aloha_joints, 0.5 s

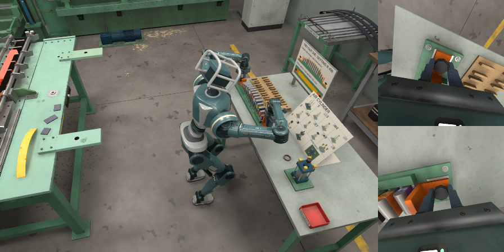R joints 105 38 -102 111 -81 83 -110, 417 -128 906, 1 0 -100, 2 -100 0, 32. L joints 112 73 -111 99 -84 90 122, 432 415 907, -1 0 -100, 99 14 -1, 32. Torso joints 308. Base. Camera -416 -1195 2229, 16 66 -73, 97 -24 -1
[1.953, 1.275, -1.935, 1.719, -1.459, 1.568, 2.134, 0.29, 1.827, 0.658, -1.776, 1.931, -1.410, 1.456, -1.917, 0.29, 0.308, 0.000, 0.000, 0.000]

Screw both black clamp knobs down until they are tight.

[1.957, 1.272, -1.943, 1.718, -1.464, 1.564, 1.489, 0.00, 1.868, 0.652, -1.828, 1.927, -1.381, 1.418, -1.283, 0.01, 0.309, 0.000, 0.000, 0.000]
